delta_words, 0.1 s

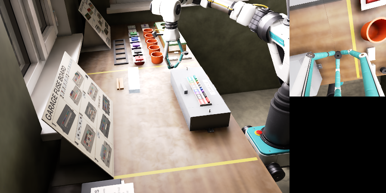R 101 632 1211, 0 100 -1, 58 0 81, 21, tips 0 -16 199, 16 8 200, -15 8 200. Base. Camera 666, -3 56 83, 100 6 0

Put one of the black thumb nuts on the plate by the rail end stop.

R right 5 up 43 near 11 ccw 18 close 15t500508498i483490493m514493496 B500500500
